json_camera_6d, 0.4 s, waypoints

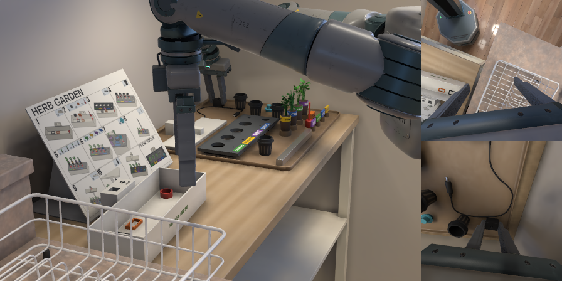R 27 -149 2440, 16 80 57, -88 -14 45, 35. L -42 34 1081, 2 94 33, 10 33 -94, 128. Base. Camera 697, -2 -94 -33
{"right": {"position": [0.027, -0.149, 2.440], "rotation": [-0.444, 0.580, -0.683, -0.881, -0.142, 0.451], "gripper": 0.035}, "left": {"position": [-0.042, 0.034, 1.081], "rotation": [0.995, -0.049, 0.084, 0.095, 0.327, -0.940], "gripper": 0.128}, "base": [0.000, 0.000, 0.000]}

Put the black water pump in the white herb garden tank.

{"right": {"position": [0.016, -0.179, 2.376], "rotation": [-0.367, 0.592, -0.718, -0.920, -0.114, 0.375], "gripper": 0.030}, "left": {"position": [-0.042, 0.034, 1.081], "rotation": [0.995, -0.048, 0.084, 0.095, 0.328, -0.940], "gripper": 0.128}, "base": [0.000, 0.000, 0.001]}
